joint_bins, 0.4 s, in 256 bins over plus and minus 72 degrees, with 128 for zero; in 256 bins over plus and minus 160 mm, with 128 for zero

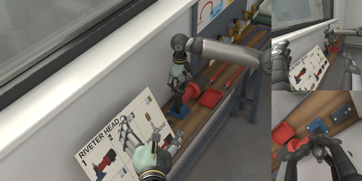R joints 23 1 6 73 -15 -96 -36, 594 -257 144, 0 0 -100, 69 72 0, 21, tips 0 -15 143, 23 -10 138, 0 23 147, -23 -2 143. L joints -19 57 29 104 -60 47 116, 465 333 484, 41 -91 -7, -90 -39 -21, 126, tips 0 76 145, 23 -74 147, 0 -74 147, -23 -74 147. Torso joints 924. Base. Camera 190 906 1127, 37 -69 -62, -91 -42 -8

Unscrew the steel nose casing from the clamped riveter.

131 128 137 123 87 128 76 12 128 128 128 128 128 128 128 128 128 128 128 128 127 128 129 128 128 128 128 255 128 128 128 128 128 128 128 128 128 128 128 128 128 128 128 128
